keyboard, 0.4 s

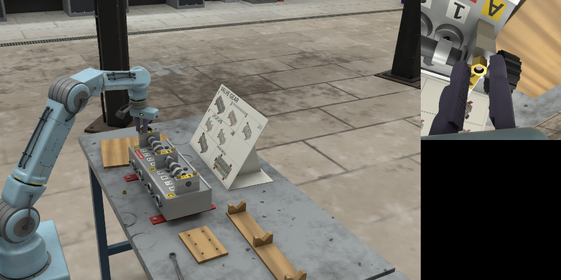R -259 737 1621, 0 100 -1, -91 0 42, 20. Base. Camera 922, 1 43 90, 100 -1 0

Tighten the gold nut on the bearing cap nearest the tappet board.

> d1 s8 q46
